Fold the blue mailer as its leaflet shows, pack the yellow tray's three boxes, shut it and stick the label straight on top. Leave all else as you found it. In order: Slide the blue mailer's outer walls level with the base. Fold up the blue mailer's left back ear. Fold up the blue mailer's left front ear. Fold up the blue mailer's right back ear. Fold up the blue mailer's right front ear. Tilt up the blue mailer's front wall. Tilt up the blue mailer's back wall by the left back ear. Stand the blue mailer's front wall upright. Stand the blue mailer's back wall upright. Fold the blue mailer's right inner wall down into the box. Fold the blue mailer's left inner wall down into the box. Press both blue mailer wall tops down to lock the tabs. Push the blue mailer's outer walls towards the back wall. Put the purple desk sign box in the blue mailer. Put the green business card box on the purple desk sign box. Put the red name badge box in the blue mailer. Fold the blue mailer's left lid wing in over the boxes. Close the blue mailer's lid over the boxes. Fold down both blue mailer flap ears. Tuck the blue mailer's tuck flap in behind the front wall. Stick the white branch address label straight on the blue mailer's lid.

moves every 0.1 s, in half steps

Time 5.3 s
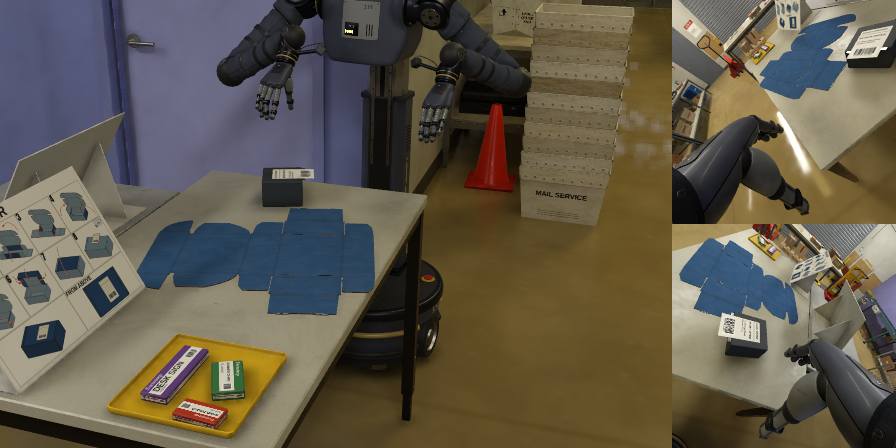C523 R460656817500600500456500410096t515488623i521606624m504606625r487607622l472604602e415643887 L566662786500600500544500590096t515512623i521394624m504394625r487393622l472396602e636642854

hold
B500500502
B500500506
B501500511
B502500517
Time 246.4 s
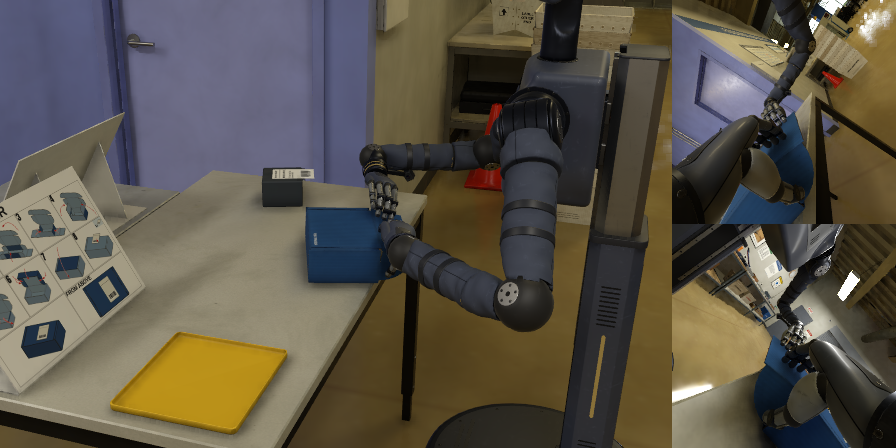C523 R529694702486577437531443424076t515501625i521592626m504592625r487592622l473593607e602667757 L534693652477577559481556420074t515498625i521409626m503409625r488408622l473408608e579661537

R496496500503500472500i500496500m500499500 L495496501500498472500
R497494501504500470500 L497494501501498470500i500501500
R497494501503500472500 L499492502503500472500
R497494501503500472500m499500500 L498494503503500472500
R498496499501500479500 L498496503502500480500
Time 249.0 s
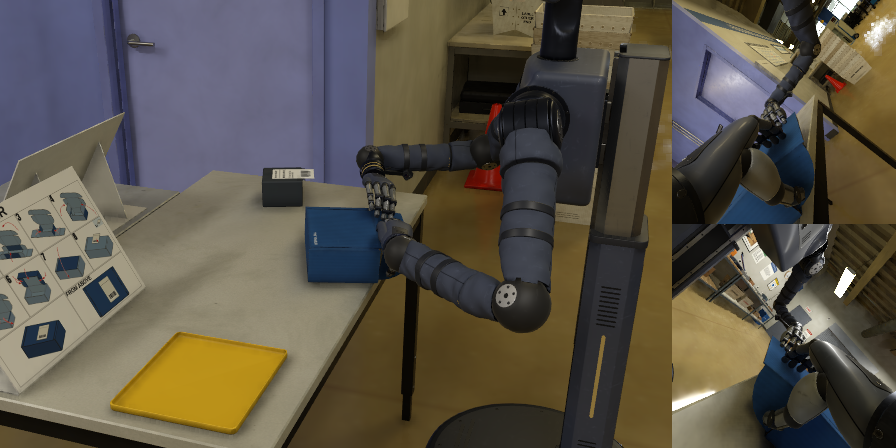C523 R529693700490577436528441424077t515500624i521592626m504592626r487592622l473593607e600667756 L533693653481577561484559421076t515499624i521409625m504408625r488408622l473408608e579662539

R499506490m499499500 L496504507500500500500t499498500
R499506490i499498500 L498504508
R499506490t500504501 L497504510503500499500i500501501
R499506490498500499500 Lt499496501
Rt501506501
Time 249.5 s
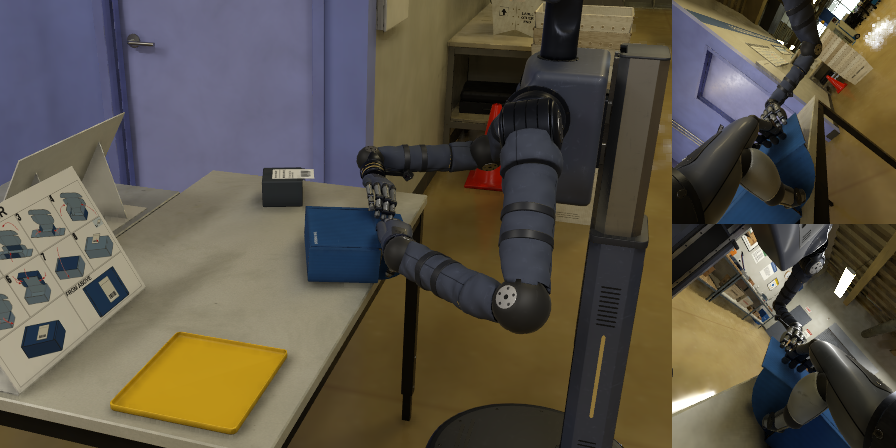C523 R529693699490576436528441425079t514497624i521591626m504591626r487592622l473593607e600667756 L533693654481577561484559421078t515502624i521409626m503408625r488408622l473408608e579663540

Rt501508501 Lt499494501m501500500
Rt501509501 Lt499493501
R499506495t502510501 Lt499492501i499500500
R498504499499500497500m501500500 L497504501501502498500t499491501
R499504502t502511501 L497502498499500497500
R501504503499500497500i500499499 L498502496t499491501
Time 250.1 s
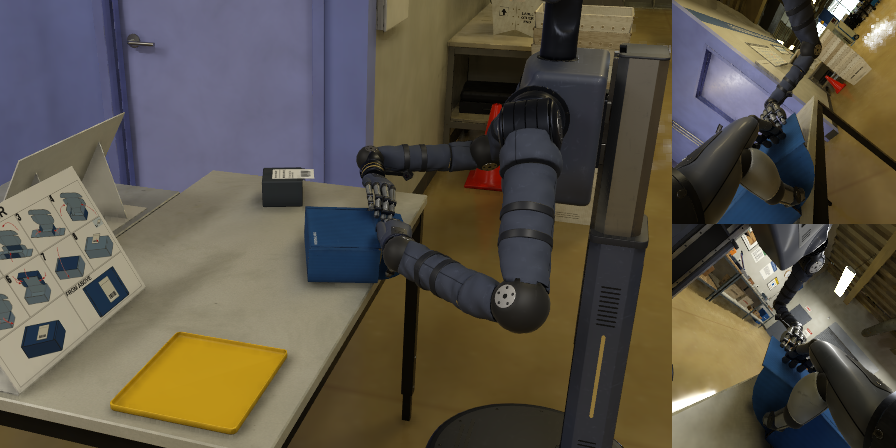C523 R529693700490577437528441424078t514499624i521592625m504592626r487592622l473593607e600667756 L533693653482577561484559421077t515500624i521408626m504408625r488408622l473408608e579663540

R500504504t502510500m500499499 L500502496
R500502507501500498500 L500500496498500499500i500502500m499501500
R500500507 L499500495i501503500
R500500507503500499500t502506500i500497501 L499500495498500499500
R500500504503500499500i500496501m500498500 L501500494497500498500i501504500m500502500
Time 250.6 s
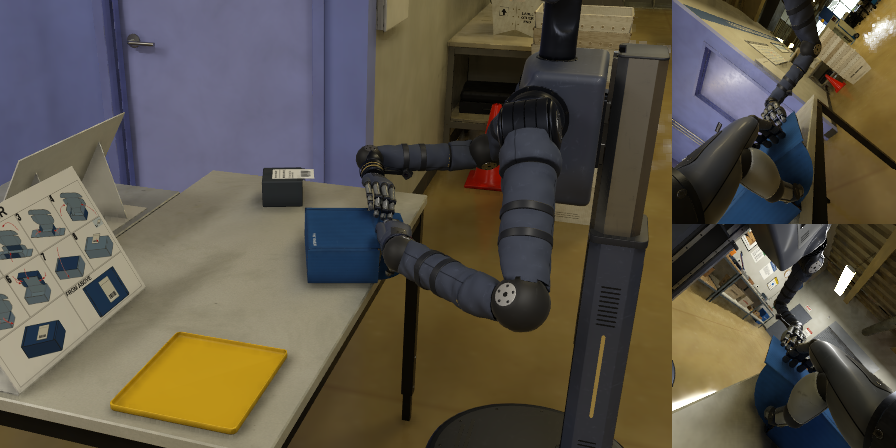C523 R529693701491577437527441424072t516507624i521593624m504593625r487592622l473593607e600666756 L533693652482578560485558420073t514494625i521406625m503407625r488408622l473408608e579662539

R500500504503500499500t501501501m500497501 L501500494496500500500t500498500m500503501
R500502504502500504500t501499500i501495501 L499502497497500505500t501500500i500505501
R499504502501500510500t500498500 L498504499498500511500t501503500
R498506499499500513500t499496500 L498506499499500513500t501505499m501504500
R498506499498500515500t499495500m500496500 L497506501500500516500
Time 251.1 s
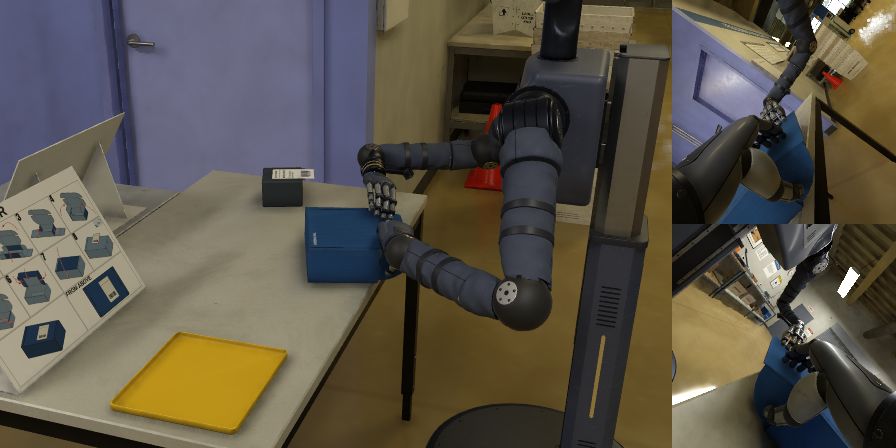C523 R529694702488578438530443423071t516507624i521593625m504593626r487592622l473593607e601667757 L533693651478578558482556419072t515494625i521407626m504407626r488408622l473408608e579661538

R496506500500500512500t499496500 L497506501500500512500i500505500
Ri500496501 L497504501
Ri500495501
R497504501500502500500 Li499504500
hold
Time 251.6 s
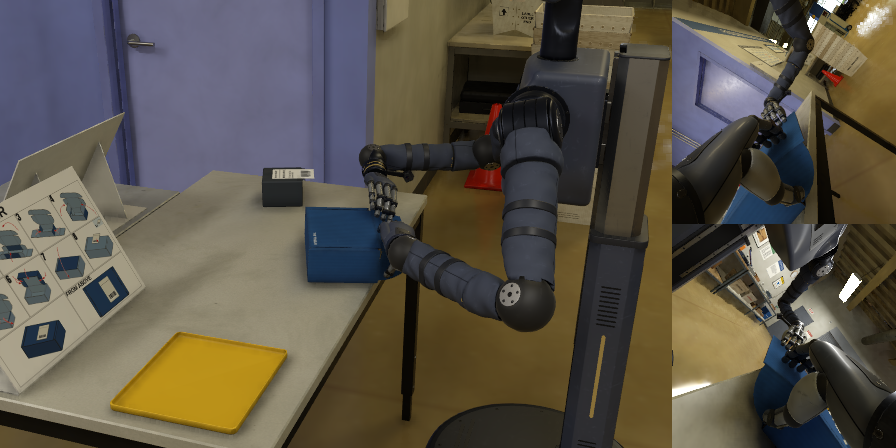C523 R529694702483576437533445424075t515502625i521592626m504592626r487592622l473593607e602667756 L533694651474576559479555419074t515498624i521409625m504408626r488408622l473408608e580661538

Rt500497500i500497501m500498500r500503500l500502499 Lt500501500i499503500l500498499
R499490502509506493500i500498501m500499500 L498504499t500503500i500500501m500499499r500498500l500497499
R497470505518512485500i500499501
R492458505523516481500i500499500m500501500 L498506499i500500501m500499500
R489456503522516478500i500502499m500503500 Li500501500m500499500
